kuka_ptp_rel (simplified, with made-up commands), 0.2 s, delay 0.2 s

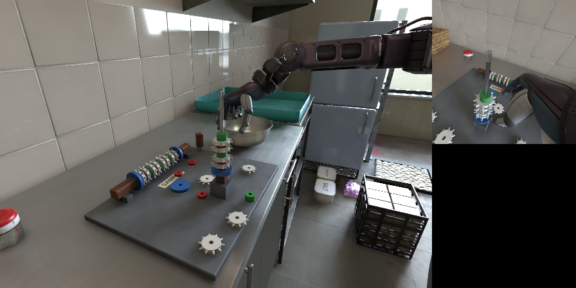R joints 85 75 -90 105 102 -43 19, 492 -237 180, -10 44 -89, 97 23 0, 28, tips 13 11 104, 13 68 105, 6 37 58, -8 34 50, -18 33 46. Torso joints 763. Base. Camera 156 186 372, 62 -68 -40, -74 -67 -1

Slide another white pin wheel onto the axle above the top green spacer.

PTP_REL {A1 -5.47, A2 0.69, A3 -0.05, A4 -5.55, A5 5.96, A6 3.77, A7 -8.90}
GRIP(29.3)
SET_ring({ring_x 0.0, ring_y -1.2, ring_z 1.3})
